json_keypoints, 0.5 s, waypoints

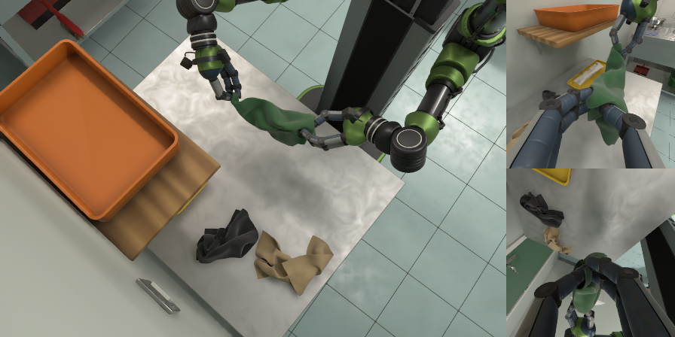R 397 -155 1135, 1 54 -84, -86 -43 -28, 0, tips 0 -6 145, 12 2 147, -12 2 147. L 354 54 1151, 54 -71 -45, -82 -56 -10, 0, tips 0 6 145, 12 -6 147, -12 -6 147. Base. Camera 729 210 2141, -21 -19 -96, -66 75 0
{"right": {"points": [396.2, -219.6, 1236.2, 405.4, -150.7, 1137.9, 388.3, -159.3, 1132.3], "thumb": [0.0, -6.4, 144.5], "index": [11.5, 2.4, 146.9], "middle": [-11.5, 2.2, 147.3]}, "left": {"points": [288.9, 138.7, 1204.7, 346.0, 47.9, 1150.1, 362.4, 59.2, 1152.2], "thumb": [0.0, 6.3, 145.2], "index": [11.5, -5.7, 147.2], "middle": [-11.5, -6.1, 147.3]}, "base": [0.0, 0.0, 0.000]}

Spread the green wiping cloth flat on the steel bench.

{"right": {"points": [381.2, -196.5, 1274.8, 410.3, -142.3, 1171.3, 393.6, -150.6, 1164.1], "thumb": [0.0, 17.7, 129.7], "index": [11.5, -19.1, 135.0], "middle": [-11.5, -19.1, 135.3]}, "left": {"points": [296.6, 142.3, 1187.4, 357.4, 54.7, 1131.4, 372.7, 67.5, 1131.4], "thumb": [0.0, -19.2, 129.8], "index": [11.5, 15.4, 135.8], "middle": [-11.5, 16.2, 135.7]}, "base": [0.1, 0.0, 0.000]}
